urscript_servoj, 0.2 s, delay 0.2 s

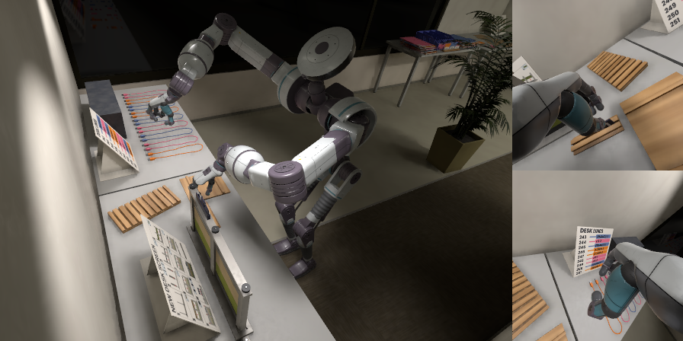R joints -22 134 45 107 -103 80 -71, 756 -328 355, 0 0 -100, 61 -79 0, 24, tips 24 27 134, 25 89 135, 9 54 92. L joints 118 26 -113 116 41 -74 104, 657 -43 102, 1 -1 -100, -100 1 -1, 18, tips 22 -39 154, 34 -77 155, 9 -77 155. Torso joints 439. Base. Camera 1018 1007 1150, -41 -66 -63, -88 46 8
servoj([-0.3776, 2.3472, 0.7925, 1.8734, -1.8021, 1.3984, -1.2476]) # right
rq_move(203) # right
set_thumb([0.024, 0.027, 0.134]) # right
set_index([0.025, 0.089, 0.135]) # right
set_middle([0.009, 0.054, 0.092]) # right
servoj([2.0581, 0.4578, -1.9714, 2.0292, 0.7145, -1.2969, 1.8177]) # left
rq_move(217) # left
set_thumb([0.022, -0.039, 0.154]) # left
set_index([0.034, -0.077, 0.155]) # left
set_middle([0.009, -0.077, 0.155]) # left
set_torso([0.439])
set_base([0.000, 0.000, 0.0000])

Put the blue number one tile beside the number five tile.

servoj([-0.3798, 2.3482, 0.7923, 1.8718, -1.8022, 1.3973, -1.2478]) # right
rq_move(202) # right
set_middle([0.009, 0.055, 0.092]) # right
servoj([2.0362, 0.4570, -1.9802, 2.0187, 0.6954, -1.2883, 1.8208]) # left
set_thumb([0.021, -0.038, 0.154]) # left
set_base([0.000, 0.000, 0.0002])
